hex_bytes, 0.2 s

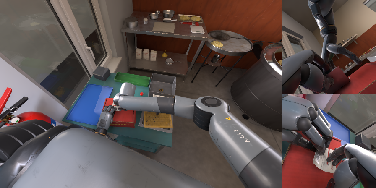R -124 630 346, 21 98 -3, -85 20 48, 72, tips 17 2 124, 28 90 125, 6 92 125, -17 93 121. L -176 618 302, 16 56 81, -11 83 -55, 0, tips 17 -44 122, 24 -58 124, 6 -58 123, -13 -56 120. Base. Head 22 55. Camera 765, 0 82 58, 100 0 0

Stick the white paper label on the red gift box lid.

8008008008008008003948008008008008008008008008008008008007FE7F282960F7F8809F9E7FC8158018017E28048007E58027FF7E7800800800800800800
